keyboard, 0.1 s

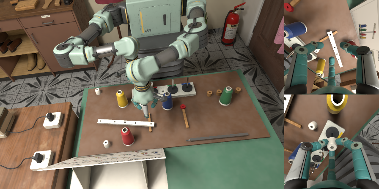R -118 756 715, 0 100 0, -5 0 100, 23, tips 0 -18 146, 18 10 146, -16 10 146. L -66 719 516, 0 100 0, 5 0 -100, 50, tips 0 33 147, 28 -16 146, -28 -16 146. Base. Camera 878, -9 76 64, 99 12 0

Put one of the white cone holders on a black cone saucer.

R> f10 x15 index -1 2 0
